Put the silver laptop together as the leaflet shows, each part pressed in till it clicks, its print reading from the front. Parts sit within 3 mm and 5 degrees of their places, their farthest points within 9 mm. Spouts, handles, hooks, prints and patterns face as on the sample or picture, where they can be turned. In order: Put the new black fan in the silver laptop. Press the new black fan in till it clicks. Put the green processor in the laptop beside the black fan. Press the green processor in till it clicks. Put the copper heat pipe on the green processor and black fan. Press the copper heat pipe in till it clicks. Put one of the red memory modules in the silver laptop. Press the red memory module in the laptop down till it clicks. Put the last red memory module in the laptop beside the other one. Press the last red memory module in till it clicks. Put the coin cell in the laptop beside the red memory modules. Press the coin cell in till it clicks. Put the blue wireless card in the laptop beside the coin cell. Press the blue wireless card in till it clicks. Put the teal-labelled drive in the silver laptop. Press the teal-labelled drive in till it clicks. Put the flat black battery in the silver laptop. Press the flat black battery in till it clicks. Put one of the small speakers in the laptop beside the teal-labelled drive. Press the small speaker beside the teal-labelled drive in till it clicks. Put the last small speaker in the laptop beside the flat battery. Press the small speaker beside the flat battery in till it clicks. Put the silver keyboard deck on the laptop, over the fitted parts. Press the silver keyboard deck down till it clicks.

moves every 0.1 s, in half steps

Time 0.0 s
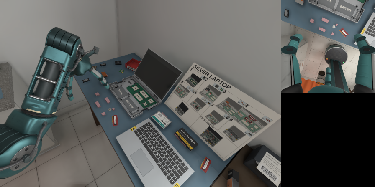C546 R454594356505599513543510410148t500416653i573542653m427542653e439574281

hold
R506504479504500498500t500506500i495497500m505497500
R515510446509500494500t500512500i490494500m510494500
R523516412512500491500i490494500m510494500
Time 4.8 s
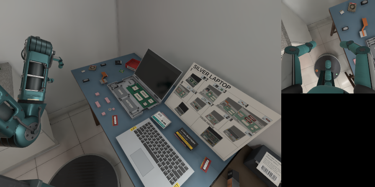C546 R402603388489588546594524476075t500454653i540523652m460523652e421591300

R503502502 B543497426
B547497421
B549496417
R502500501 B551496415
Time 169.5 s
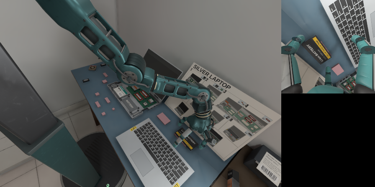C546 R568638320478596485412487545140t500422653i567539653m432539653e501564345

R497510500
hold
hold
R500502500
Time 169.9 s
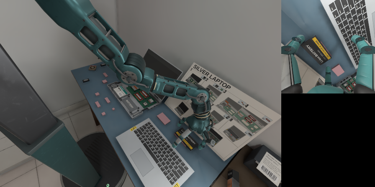C546 R568639320479596485412487545140t500422653i567539653m432539653e501564345

hold
R498502499
R497510498500498500500
R497520498
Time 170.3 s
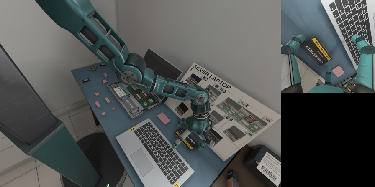C546 R567641320479596485411487544140t500422653i567539653m432539653e501564345

R497524498
R500522500
R500516500
R500510500
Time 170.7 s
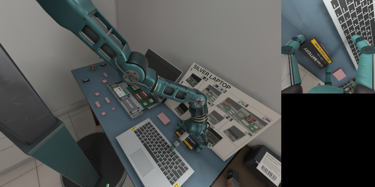C546 R567645320479596485411487544140t500422653i567539653m432539653e503562345

hold
hold
hold
R503500502t500505500i496498500m504497500
R505502504t500511500i491495500m509495500
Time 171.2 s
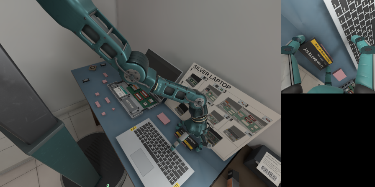C546 R568645320479596485411487544135t500424653i565538653m434538653e504561345

R505500504t500511500i490495500m510494500
Rt500508500i491495500m505497500
Rt500496500i501500500m501499500
Rt500500501i497498501m508496502
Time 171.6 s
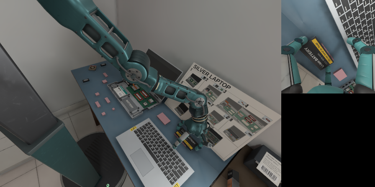C546 R568645320479596485411487544124t500428653i558533653m437536652e505561345

Rt500505501i491495501m514492502
Rt500511502i486492501m516491502
Rt500512502m513492502
Rt500517501i490494499m517490500
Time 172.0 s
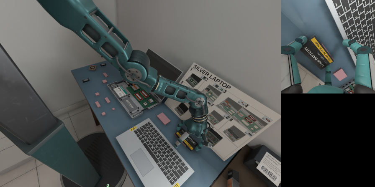C546 R568645320479597485411487544112t500428653i546526654m441534653e505561345

hold
R500494500502500501500t500515500m517489500
R500486500
R500472500m518488501
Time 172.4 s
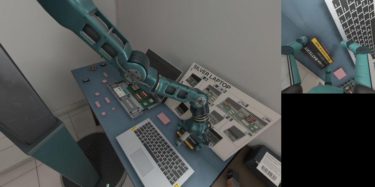C546 R568643320478596485411487544108t500429652i541523653m440534652e504561345

R496466502500500497500m517488501
R487468510500498487500t500513501i502501500m516489500
R472478521497498478500t500510501i504503500m513491501
R453486532496496469500t500509501i506503500m511492501
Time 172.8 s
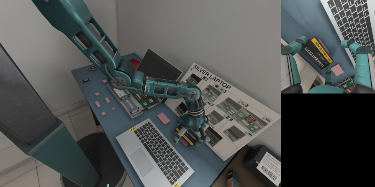C546 R565638323489598484410497543110t500429652i543525653m440534652e492571347

R442488541496496462500t500509501i506503500m510492501
R427490548497494460500i503502500m510492501
R418490553497494460500t500514501i497498500m515489501
R411492558501494466500t500515501i494497500m517488501
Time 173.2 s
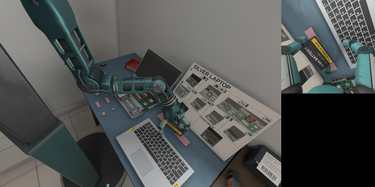C546 R550636333517597482411524539111t500429652i545526653m440535652e462584352

R406494562503494472500m517487501
R402498567505496484500i496498500m517487501
R400502570505496494500m517487501
R400504570506498505500t501513501i500500501m516488501
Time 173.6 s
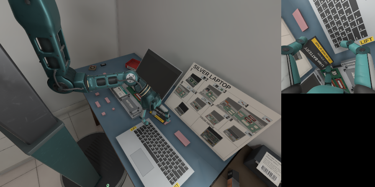C546 R529635347528595485413532537108t500429652i541523653m440535652e435586352

R401504568506498515500t501512501i502501500m514488501
R406506569506500525500t501510501i504502500m512489501
R408508569505502534500t501509501i505503500m510490501
R414512568503504542500t501508501i505503500m509491501
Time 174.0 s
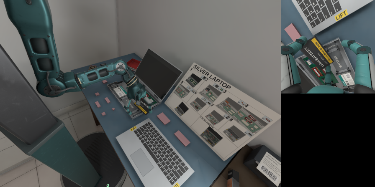C546 R509636361510599488409514539111t500429652i545526653m440535652e428584345

R419512564502506547500t501509501i503502500m510490501
R430514557502506547500t501513502i497498500m514488501
R441514548499504544500t501515502i494497500m516486501
R462518534500502533500t501515502m516486501
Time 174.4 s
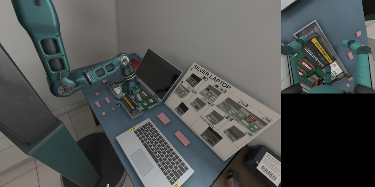C546 R494639372480597489410486542109t500429653i543525653m440535652e436585347

R484518518501502516500t501514501m516486501
R496518505t501514501m516486501
R500512500t501513501i501500500m515486501
Rt501512501i502501500m514487501
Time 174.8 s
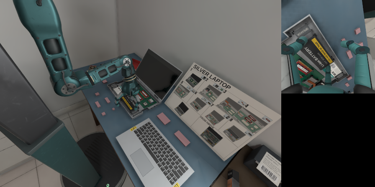C546 R493643374476596489411483543108t500429653i541524653m440535652e438586348

Rt501511501i503502500m512488501
Rt501510501i505503500m510489501
Rt501509501m509489501
Rt501510501i502501500m511488501
R501502498t501514501i496498500m514486501
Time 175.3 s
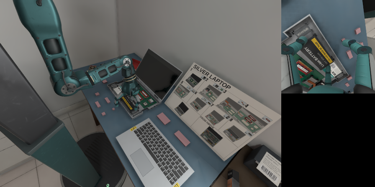C546 R493643374476597489411483543112t500429652i546526653m440535652e438586348

R501506498499500502500t501515501i495497500m515485501
R501508498t501515501m516485501
R502506501t501514501m516485501
R500504500t501513501m515485501
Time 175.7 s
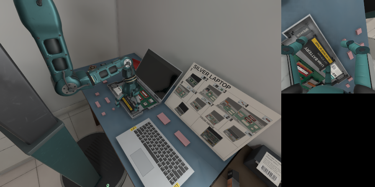C546 R493644373475596489411482543108t500429652i541524653m440535652e439586349

R500502500t501512501i501501500m513486501
Rt501511501i503502500m511487501
Rt501510501i505503500m509488501
Rt501509501i505503500m508489501
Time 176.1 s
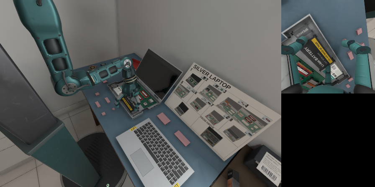C546 R493644373475596489411482543111t500429652i544526653m440535652e439586349

Rt501509501m509489501
Rt501512501i498499499m514488501
R500500500t501506501i498499500m506494501
Rt500499500i499500500m500500501
Ri502501501m499501500
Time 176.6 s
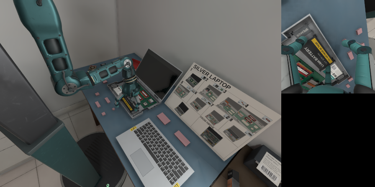C546 R493645373475596489411482543113t500428652i545526653m438536652e439586349

Rt500498500m499501500
Rt500498500i503502500m499501500
Rt500497500i503502500m498501500
Rt500495500i513507499m493504500
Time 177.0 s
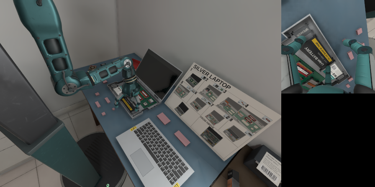C546 R493644373475596489411482543119t500425652i548528654m436537652e439586349

Rt500497500i517510499
Rt500500501m497502500
Rt500502500m501499500
Rt500502500m503498500
Rm504498501
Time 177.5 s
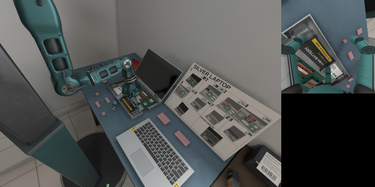C546 R493644373475596489411482543134t500425653i564537653m433539652e439586349

R500494500t500501500m502499500
R500484500
R500482500
R500490500
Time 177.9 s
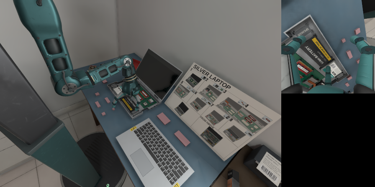C546 R493642373475596489411482543132t500425652i564537653m435538652e439586349

hold
hold
R502498501498498499500t500503500i498499500m504498500
R503498502497498498500t500508500i493496500m508495500
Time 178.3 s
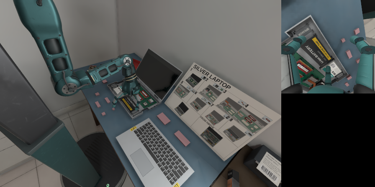C546 R494641374476596488411483542129t500427653i563537653m437537652e439586349

R503500502495500496500t500511500i490494500m511494500
R502504504t500509500i490494500m511494500
R502506504498500496500t500507500i491495500m505497500
R505508504t500504500i496498500m505497500
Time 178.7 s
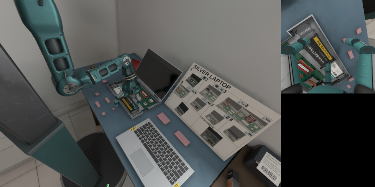C546 R494642374479597486410486542105t500438653i552530653m447530652e439586349

R502510501497500498500t500505500i497498500
R500510500498500499500t500495500m503498500
R499512502t500496500i497498500m503498500
R498514499t500502500i499500500m501500501
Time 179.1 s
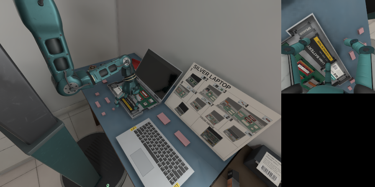C546 R494644375479597485410487542102t500436653i549529653m451528652e439586349

R498518499t500503500i499499500m502499501
R500520497t500504500i499499500
R498522499
Rt500504500
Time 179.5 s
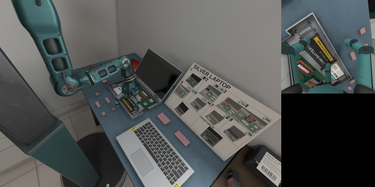C546 R494645375480597487410487542100t500438652i549528653m451528651e439586349

hold
R500520497i499499500m503498502
hold
hold
R500510497i501500500m502499502
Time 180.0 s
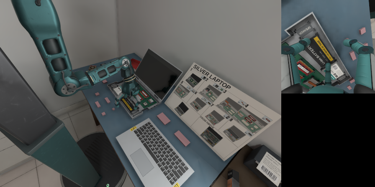C546 R494645375480597488410487542099t500438652i548528653m451528651e439586348

R501498498t500503501i502501500m500500502
R500486500t500502500i504502500m498501501
R500476500t500501500i504502500m497502500
R500470500i503502500
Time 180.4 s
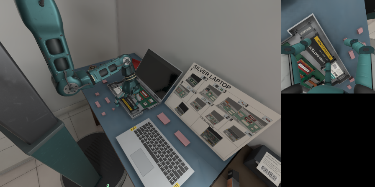C546 R495642374479597486410487542101t500440652i551529653m449529652e439586349

R498474499m498501500
R500482500
R500492500
hold
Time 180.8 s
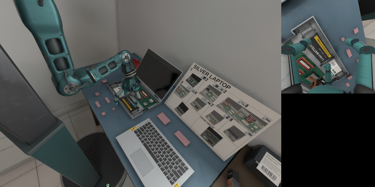C546 R494638374479597485410487542104t500440652i552530653m447530652e440586349

R500500500
hold
hold
R497500528512498491500t500507500i496497500m505497500
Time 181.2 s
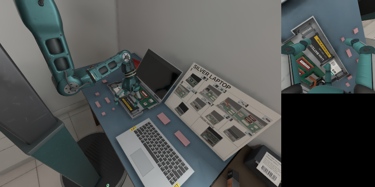C546 R494638374479597485410487542104t500440652i552530653m447530652e440586349

R492500557525494484500t500512500i491495500m510494500
R487500580535492476500t500512500i490494500m511494500
R483498592541490476500i490494500m511494500
R478498603541490478500t500507500i490494500m510494500
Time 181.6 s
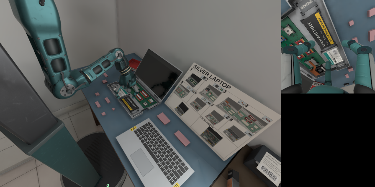C546 R493638390494600506407493535080t500452652i543525653m458524652e436585344

R474498611542488481500t500504500i496497500m504498500
R471500616539486484500t500504500i495497500m504498500
R467500618536484489500t500505500m503498500
R464500618529484494500t500501500i498499500m501499500
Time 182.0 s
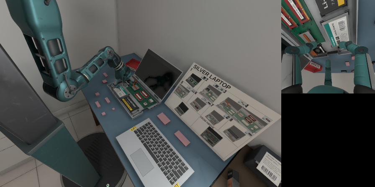C546 R487638414504595532403496524067t500457652i536521653m464521652e438585341

R457498618524482498500t500501500i498499500m502499500
R451500616517482500500t500502500
R446502612512482504500t500502500
R440504607504482505500i498499500m501499500
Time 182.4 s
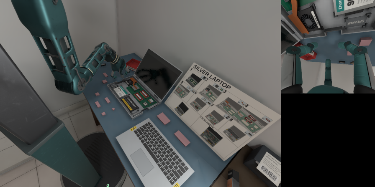C546 R477637439499590544401493511064t500459652i535520653m465520652e444586351

R435502604499484504500t500501500i500500499
R427502600494486505500
R424502595489486504500i501500500
R420500587485488504500
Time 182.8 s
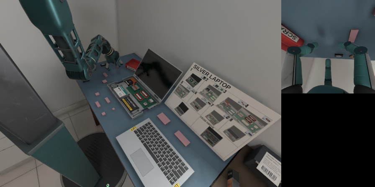C546 R462638460492591540400490501062t500460652i534520652m466520652e445584371

R421498578482490504500
R423498570482492504500
R430500560483492502500
R438502549486494502500
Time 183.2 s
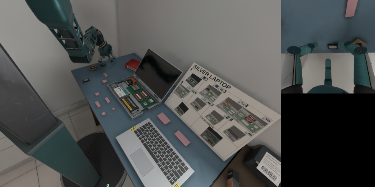C546 R446638475488595528401488496063t500460652i535520653m466520652e441576392

R451504536489496502500
R472510517492496501500
R491516506
R500516500
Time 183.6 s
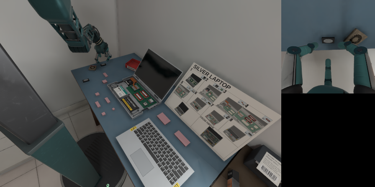C546 R439641480486597521401487494062t500460652i535520653m466520652e438570402

R503510500
hold
hold
hold
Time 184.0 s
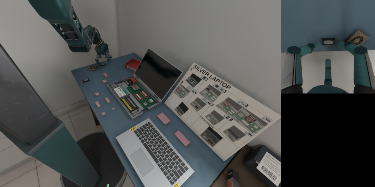C546 R439642480486597521401487494062t500460652i535520653m466520652e438570402

R499510502500502500500
R496522505
R498524503
R499522502
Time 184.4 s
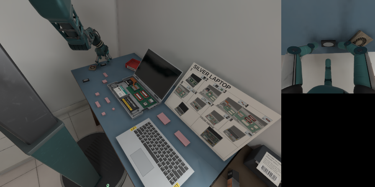C546 R439646480486597521401487495062t500460652i535520653m466520652e438569404

R500516500
R500508500
hold
R500500500
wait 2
R502502497t500505500i495497500m505497500
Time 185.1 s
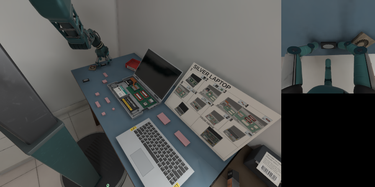C546 R439648480486597522401487495062t500460652i535520653m466520652e437568405

R504502495t500511500i490494500m510494500
R504502495t500512500i489494500m510494500
Rt500512500i489494500m511494500
Rt500501499i497498498m501499499
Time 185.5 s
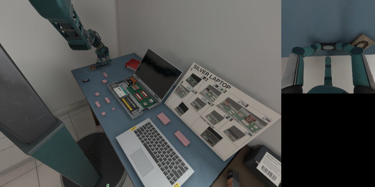C546 R439648480486597522401487495044t500469653i528516654m476514653e438569404

Rt500504498i492496497m503498498
Rt500507496i488493494m505497496
Rt500509496m507496496
R500498500t500511496i487493495m507496497
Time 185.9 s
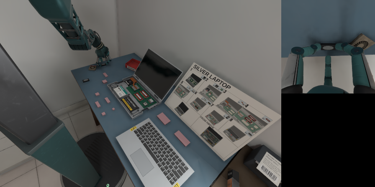C546 R439648479486597522401487495040t500468652i527516652m481511649e438569404

R500492500t500511497m504498499
R500486500i488493496
R500474500
R502466494
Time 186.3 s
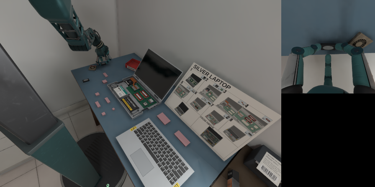C546 R439645479486597522401487495036t500469652i527516652m485509648e438570403

R513468472501500498500
R529476444502500497500
R542486417502500497500
R550490403502500497500
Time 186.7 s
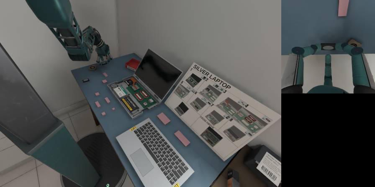C546 R444639470488597523401489495036t500469652i527516652m485509648e441578390

R555494394498500496500
R556498389496498495500
R556500389492498494500
R556502389488498496500
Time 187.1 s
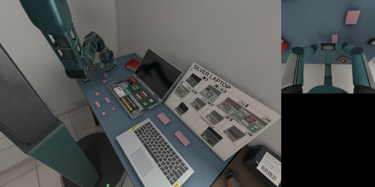C546 R456639446491597521400492494036t500469652i527516652m485509648e444585368

R555504394485498496500
R552508397482496497500
R546510409482498497500
R537514428484498498500
